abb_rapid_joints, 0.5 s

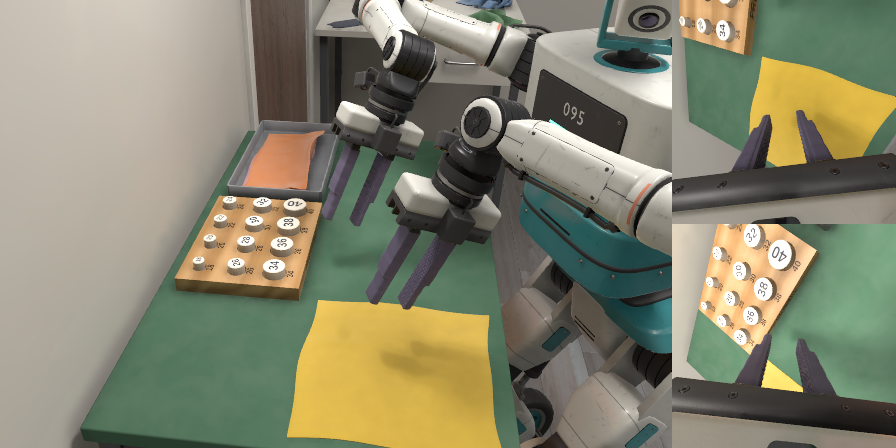R joints 110 33 -95 114 -95 81 -7, 477 -80 935, 40 7 -91, -92 2 -40, 39. L joints 110 42 -95 117 -95 80 -16, 480 128 935, 40 -9 -91, -91 2 -40, 39. Torso joints 254. Base. Camera 749 713 1468, -26 -79 -55, -95 31 0
T_ROB_R: MoveAbsJ [110.3,32.6,-94.9,114.0,-94.7,80.9,-7.3], vmax, fine, tool0;
T_ROB_R: g_MoveTo 39.3;
T_ROB_L: MoveAbsJ [110.1,42.0,-94.9,117.2,-94.5,80.0,-15.7], vmax, fine, tool0;
T_ROB_L: g_MoveTo 39.2;
Set_torso [254.5];
Set_base [0.0,0.0,0.0];

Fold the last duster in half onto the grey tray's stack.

T_ROB_R: MoveAbsJ [108.8,16.5,-91.7,99.2,-81.4,86.5,4.2], vmax, fine, tool0;
T_ROB_L: MoveAbsJ [108.1,49.0,-93.5,103.5,-79.5,87.4,-47.1], vmax, fine, tool0;
Set_torso [253.1];
